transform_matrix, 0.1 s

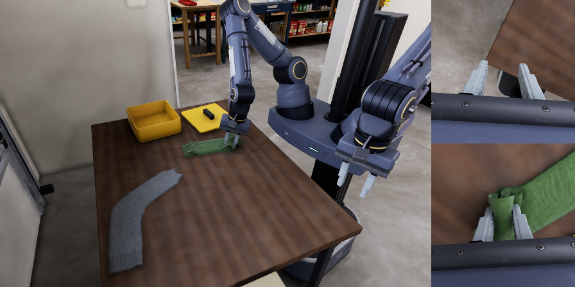R 400 -170 18, 12 -13 -98, 68 -71 18, 24. L 417 321 183, 0 0 -100, 17 -99 0, 44. Base. Camera 950 507 631, -47 -67 -57, -81 58 -1
right matrix: 0.724 0.680 0.120 0.400 0.690 -0.712 -0.132 -0.170 -0.004 0.179 -0.984 0.018; gripper: 0.024
left matrix: 0.986 0.166 0.001 0.417 0.166 -0.986 -0.002 0.321 0.000 0.002 -1.000 0.183; gripper: 0.044
base: 0.000 0.000 0.000

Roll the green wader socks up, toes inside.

right matrix: 0.724 0.680 0.120 0.406 0.690 -0.711 -0.133 -0.176 -0.005 0.179 -0.984 0.018; gripper: 0.014
left matrix: 0.986 0.165 0.001 0.417 0.165 -0.986 -0.001 0.321 0.001 0.001 -1.000 0.183
